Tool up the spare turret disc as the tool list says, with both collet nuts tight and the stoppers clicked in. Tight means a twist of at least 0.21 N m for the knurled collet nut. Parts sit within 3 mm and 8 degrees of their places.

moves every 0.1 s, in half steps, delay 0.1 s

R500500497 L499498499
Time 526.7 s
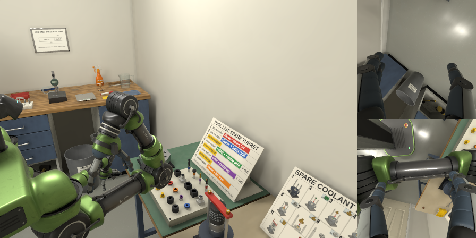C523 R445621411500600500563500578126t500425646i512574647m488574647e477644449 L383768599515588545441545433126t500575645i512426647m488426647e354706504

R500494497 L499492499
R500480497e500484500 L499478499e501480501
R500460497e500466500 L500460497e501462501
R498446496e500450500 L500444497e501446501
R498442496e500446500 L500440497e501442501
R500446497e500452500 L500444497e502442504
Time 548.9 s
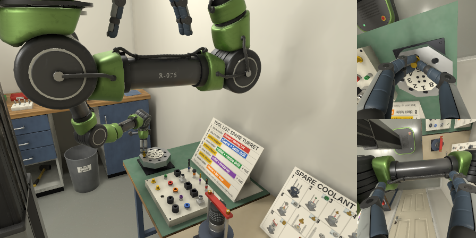C523 R486508375500600500590500544126t500425646i512574647m488574647e531532396 L449686560501599489488511599000t500508644i512491646m488490646e408615474

L499516499
L500520497
L499522499
L499522499
L499524499
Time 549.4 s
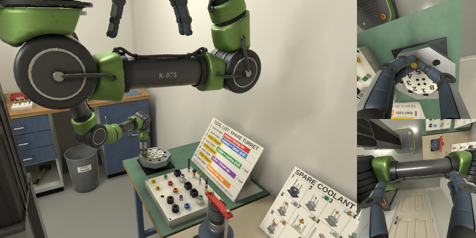C523 R486508375500600500590500544126t500425646i512574647m488574647e531532396 L449690560502599489489512599000t500508644i512491646m488490646e409615475

L499522499
L500526497
L497526497
L497524497
L499510499
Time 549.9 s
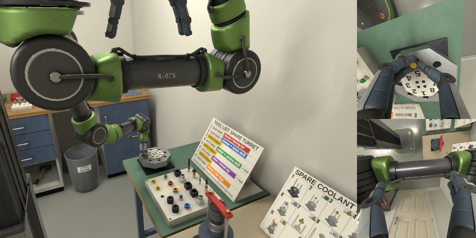C523 R486508373500600500590500544126t500425646i512574647m488574647e531532396 L449691560502599489489511599000t500507644i512491645m488490646e409615476

L499500499
L499494499
L499492499
hold
hold
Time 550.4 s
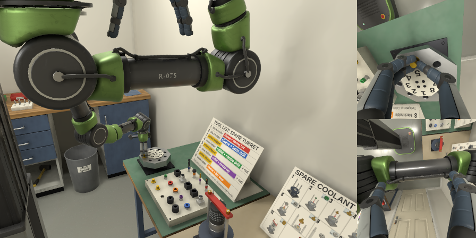C523 R486508375500600500590500544126t500425646i512574647m488574647e531532396 L449691560502599488489512599000t500508644i512491646m488490646e409615475

hold
L499494499
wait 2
Lt500492496i500508496m500509496
Lt500499498i500502498m500503498
Lt500506501i500496500m500496500
Lt500509501i500493500m500494500
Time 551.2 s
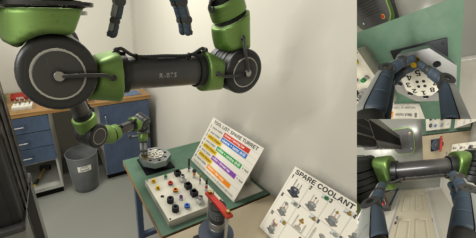C523 R486508375500600500590500544126t500425646i512574647m488574647e531532396 L449690560502599489489512599002t500509644i512490646m488490646e408615475

Lt500509502i500493501m500494500
Lt500505501i500494501m500495500
Li500496501m500497500
Li500499500m500499500
L500494497i500501500m500501500
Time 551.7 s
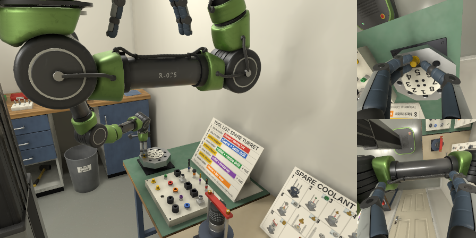C523 R486508375500600500590500544126t500425646i512574647m488574647e531532396 L449690560502599489489511599017t500517645i512482647m488483647e408615475

L500480497
L504466482503498500500t500502500i500499500m500499500
L513456454
L526462420504496501500t500502500
L537476392506494503500
